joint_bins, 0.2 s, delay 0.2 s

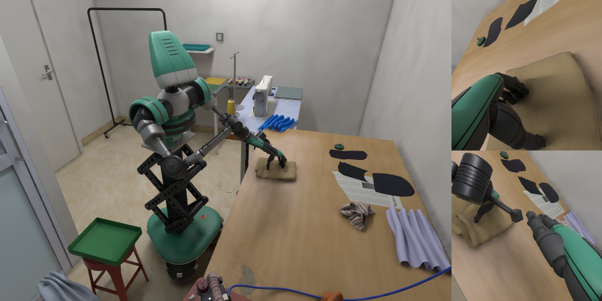R joints 59 24 -43 102 49 -85 13, 531 -21 1005, 0 1 -100, 77 64 1, 30, tips 55 104 74, 27 143 97, 5 153 102, -18 145 98, -40 123 85. L joints 41 24 -41 89 4 -92 74, 575 198 827, 1 0 -100, -75 -66 0, 76, tips 16 0 125, 21 -91 126, 5 -92 125, -12 -86 121, -28 -88 109. Torso joints 268. Base. Camera 965 -1116 1731, -41 76 -51, 88 47 -1

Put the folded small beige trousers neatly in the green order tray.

128 128 128 127 128 128 127 78 128 128 128 128 128 128 128 128 128 128 128 128 128 128 128 129 127 128 127 128 128 128 202 128 128 128 128 128 128 128 128 128 128 128 128 128 128 128 128 100 145 128
